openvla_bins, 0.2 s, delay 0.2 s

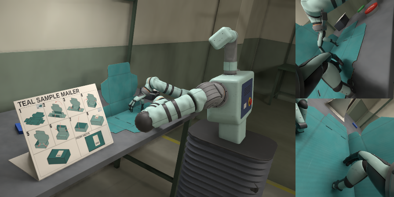R -71 73 1776, -14 94 32, -88 3 -48, 59, tips 12 3 105, 17 74 106, 3 74 105. L 17 149 1635, -17 91 39, 36 43 -83, 31, tips 14 -9 91, 13 -68 92, 5 -37 62. Base. Camera 1441, 14 -94 -32

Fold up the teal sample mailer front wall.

128 128 128 128 128 128 182 129 128 127 128 128 128 128 128 128 128 125 128 152 128 138 90 127 128 127 128 128 128 128 128 128 128 128 128
